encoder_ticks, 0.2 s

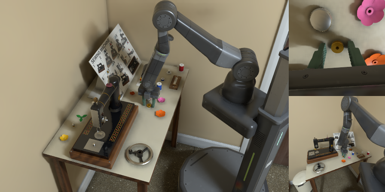R joints -44 66 96 0 19 -79, 422 262 14, 0 0 -100, -84 -55 0, 42. Torso joints 531. Base. Camera -559 1095 1231, 58 -47 -67, -63 -77 0
1544,2793,3135,2047,2261,1151,42,531,0,0,2048

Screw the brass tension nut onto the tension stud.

1544,2793,3136,2046,2261,1151,39,531,0,0,2048
